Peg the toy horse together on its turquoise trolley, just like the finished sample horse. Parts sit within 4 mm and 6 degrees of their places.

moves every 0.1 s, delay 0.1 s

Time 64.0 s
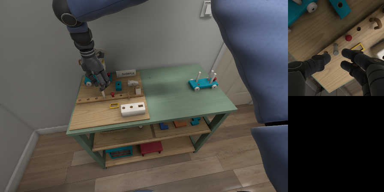C546 R441613384500600500586500448022t500477676i515522678m485522678e543494369

R499515499
R499511498
R499507498
hold
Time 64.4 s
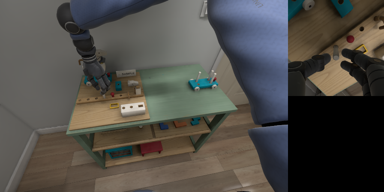C546 R441619384500600500586500448022t500477676i515522678m485522678e543498370

hold
Rt500504500i500495500m500496500
Rt500505500i500494500m500495500
Rm500495500
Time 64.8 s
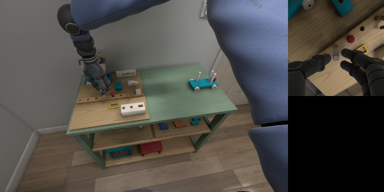C546 R441620384500600500586500448019t500479676i515520678m485520678e543498371

Rt500505500i500494500m500495500
Rt500504500i500494500m500495500
Rt500505500i500494500m500495500
Rt500499500i500499499m500494500
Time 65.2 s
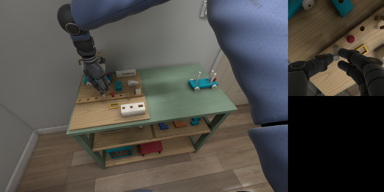C546 R441620384500600500586500448008t500484677i515514679m485514678e543498371

Rt500499500m500494500
Rt500501500i500497499m500498500
Rt500506499i500495499m500499499
Rt500507497i500494498m500499498
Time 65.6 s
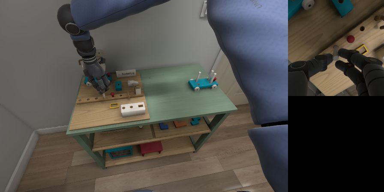C546 R441620384500600500586500448006t500483677i515514678m485509678e543498371

R499494499i500494498
R500488499t500506498i500493498m500498499
R505479496m500499500
R513474491
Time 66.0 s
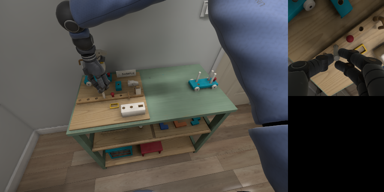C546 R441617384500600500586500448003t500485676i515514679m485507676e543497370

R527479483i500492497
R541490477e542490498
R550495478500500500500
R554496484
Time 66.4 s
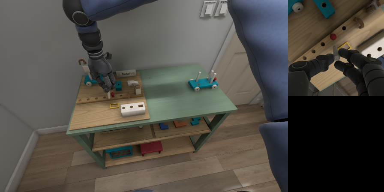C546 R452610378500600501586500448002t500486677i515514679m485507677e555491368

R555497493
R555497501e554498493
R555496507e553497490
R555496510500499499500e552499489
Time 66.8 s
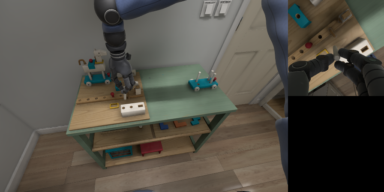C546 R478609375499600501586501448002t500486677i515514679m485507677e578489366

R554496513e551501488
R553496515e549502486
R553496517e547503484
R552496518e546503483
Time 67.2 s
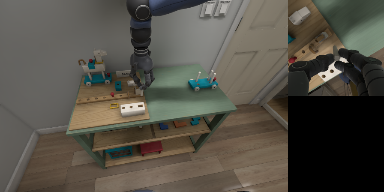C546 R501607381499600501586501449002t500486677i515514679m485507677e600489360

R552496518e543503482
R552495518e542503481
R553496518e536495477
R552496518e531487474
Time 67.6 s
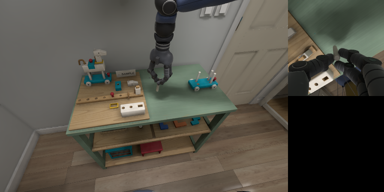C546 R524606389499600501586501449002t500486677i515514679m485507677e619490352

R552495518e530492476
R552495518e532502479
R552496518e532507481
R552496518e529507481
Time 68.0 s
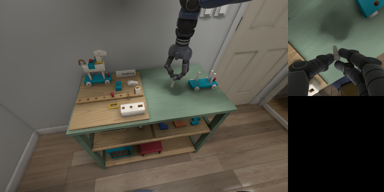C546 R544605396499600501586501449002t500486677i515514679m485507677e633487342

R552496517e527506481
R552496517e525507482
R551494518e522507484
R550495517e519506485
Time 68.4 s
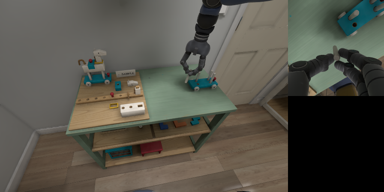C546 R569604405499600501586501449002t500486677i515514679m485507677e645489333

R545496515e515505488
R536497512
R524497509
R514497505
